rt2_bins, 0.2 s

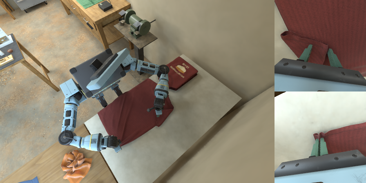R 553 -196 15, 0 0 -100, -100 5 0, 4. L 528 247 24, 3 -3 -100, -88 47 -4, 54. Base. Camera 812 -76 1215, -42 23 -88, 58 81 -7

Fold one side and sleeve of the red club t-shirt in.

0 128 128 128 128 128 128 248 128 128 127 128 128 128 131 128 128 128
